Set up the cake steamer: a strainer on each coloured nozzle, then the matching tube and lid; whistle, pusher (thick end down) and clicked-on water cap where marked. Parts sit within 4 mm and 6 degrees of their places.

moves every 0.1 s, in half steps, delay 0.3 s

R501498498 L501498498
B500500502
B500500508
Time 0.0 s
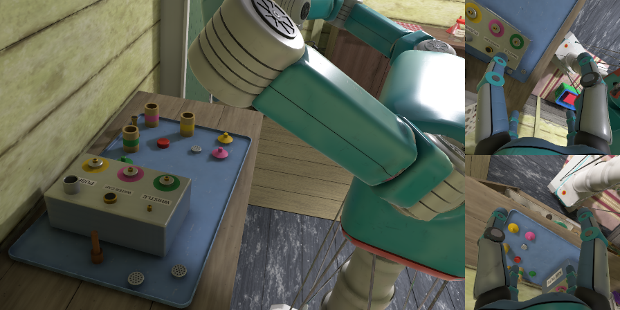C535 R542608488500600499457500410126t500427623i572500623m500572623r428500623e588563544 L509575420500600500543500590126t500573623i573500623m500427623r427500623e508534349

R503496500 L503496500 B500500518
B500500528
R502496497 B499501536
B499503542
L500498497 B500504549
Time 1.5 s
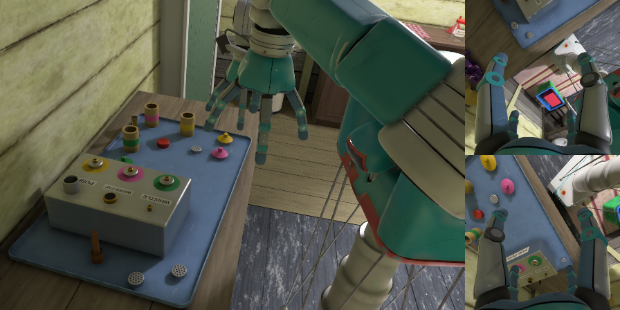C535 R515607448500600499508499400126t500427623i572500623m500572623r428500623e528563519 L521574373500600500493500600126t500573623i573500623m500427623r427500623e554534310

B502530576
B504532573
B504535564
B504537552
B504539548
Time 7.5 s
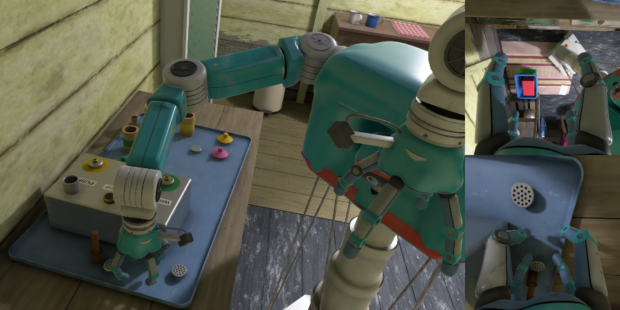C535 R473662377500600500421500439053t500467623i533500623m500533623r467500623e485592446 L555575332500600500439500579126t500573623i573500623m500427623r427500623e618534298

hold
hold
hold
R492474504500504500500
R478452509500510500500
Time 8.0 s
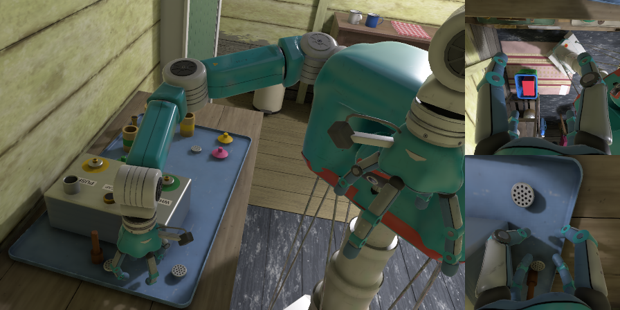C535 R473661377500600500421500439053t500467623i533500623m500533623r467500623e485591446 L555575332500600500439500579126t500573623i573500623m500427623r427500623e618534298

R463448512499518502500
R452460517500524500500
R452488517500526500500
R456518515500524500500
R466540512500516500500
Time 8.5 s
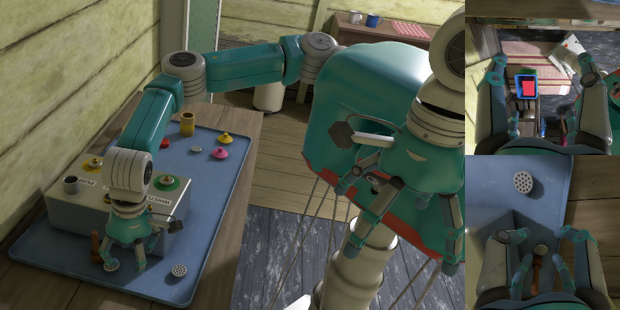C535 R465652379500600500414500449053t500467623i533500623m500533623r467500623e484587448 L555575332500600500439500579126t500573623i573500623m500427623r427500623e618534298

R477544507499508502500e504516488
R489530504e503510492
R499506502500502500500
hold
hold
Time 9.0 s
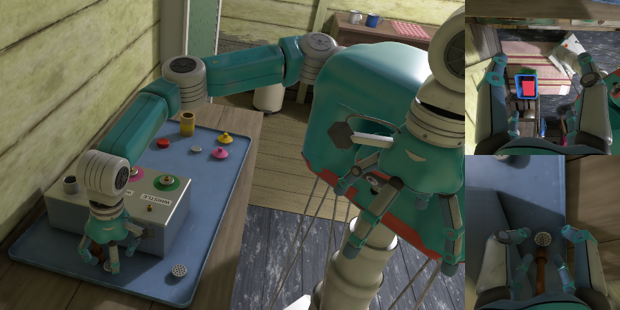C535 R457661381500600500408500461053t500467623i533500623m500533623r467500623e485591447 L555575332500600500439500579126t500573623i573500623m500427623r427500623e618534298

R502498501
hold
hold
hold
R500506500t500505500i495500500m500495500r505500500
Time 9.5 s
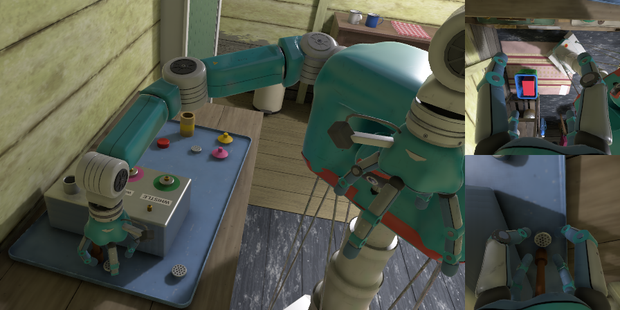C535 R457661381500600500408500462053t500467623i533500623m500533623r467500623e485591447 L555575332500600500439500579126t500573623i573500623m500427623r427500623e618534298

R500516500
R500522500t500506500i495500500m500495500r505500500
R499520502t500505500i495500500m500495500r505500500
R500514503t500505500i495500500m500495500r505500500
R502508501t500505500i495500500m500495500r505500500
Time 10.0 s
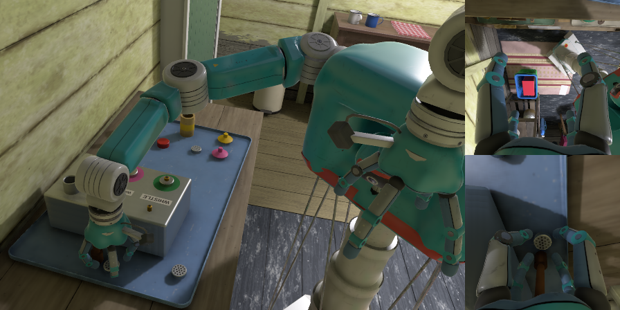C535 R457664381500600500408500462044t500472623i529500623m500529623r471500623e486593445 L555575332500600500439500579126t500573623i573500623m500427623r427500623e618534298

Rt500505500i495500500m500495500r505500500
Rt500505500i495500500m500495500r505500500
Rt500505500i495500500m500495500r505500500
Rt500501500i495500500m500499500r505500500
Rt500503499i497500499m500496499r503500499
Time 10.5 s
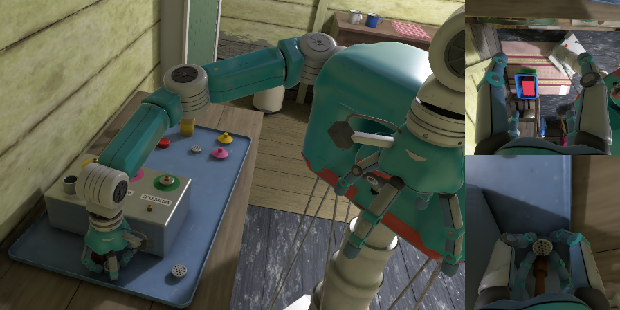C535 R456667381500600500408500462030t500479623i522500623m500523623r478500623e486594445 L555575332500600500439500579126t500573623i573500623m500427623r427500623e618534298

R502498501t500507497i491500496m500490496r510500496
R502492501t500512494i485500492m500484492r515500492
R502482501t500513494i483500492m500482492r517500492
R502460501t500512494m500483492
R500438503
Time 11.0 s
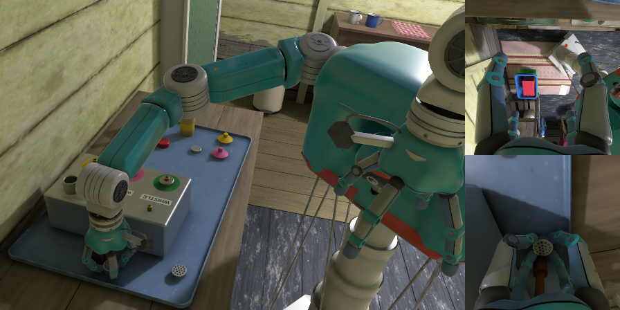C535 R457667381500600500408500462027t500481623i520500623m500521623r480500623e486594445 L555575332500600500439500579126t500573623i573500623m500427623r427500623e618534298

R496410512
R492392524
R483394545e483440552
R476406565
R468430586
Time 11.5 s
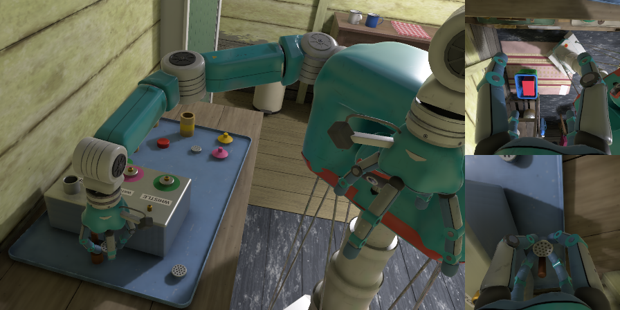C535 R455648384500600500408500462026t500482623i520500623m500521623r480500623e483585451 L555575332500600500439500579126t500573623i573500623m500427623r427500623e618534298

R460452605
R455478619
R453494622
R456510617e508494582
R458516609e509494567
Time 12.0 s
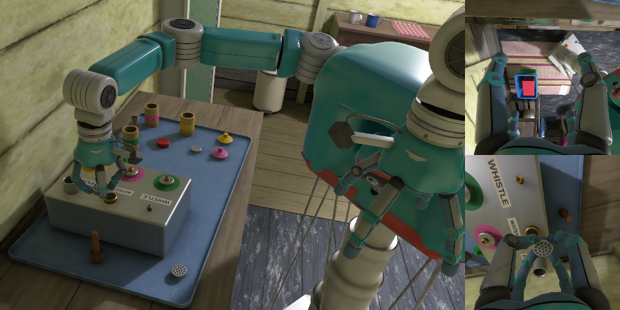C535 R445632409500600500408500462026t500482623i520500623m500521623r480500623e480575473 L555575332500600500439500579126t500573623i573500623m500427623r427500623e618534298

R466514587
R478510561
R489504532
R497500510
hold
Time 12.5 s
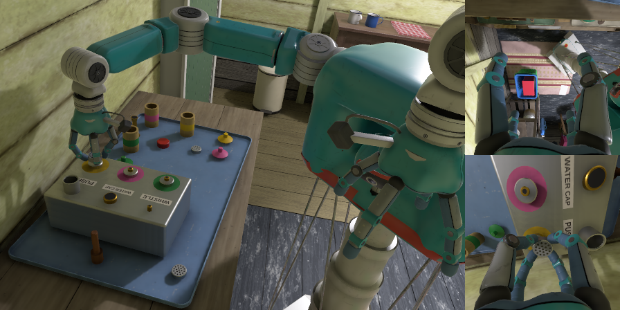C535 R435635434500600500408500462026t500482623i520500623m500521623r480500623e482574489 L555575332500600500439500579126t500573623i573500623m500427623r427500623e618534298

hold
hold
R501502498498500499500
R502506497498500496500
R502512497
